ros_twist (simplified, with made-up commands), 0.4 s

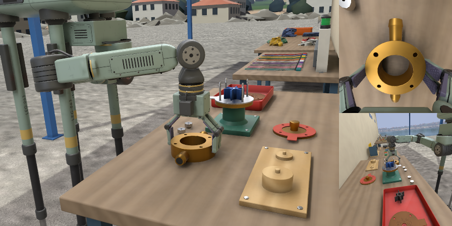R 613 -233 19, 0 0 -100, 100 0 0, 116. Base. Camera 901 -967 350, -41 86 -29, 91 42 -5

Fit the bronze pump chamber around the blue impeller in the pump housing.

twist: {linear: {x: -0.002, y: 0.002, z: 0.040}, angular: {x: 0.00, y: 0.00, z: 0.00}}
gripper: {position: 0.100}
cmd_vel: {linear: {x: 0.000, y: 0.000}, angular: {z: 0.000}}
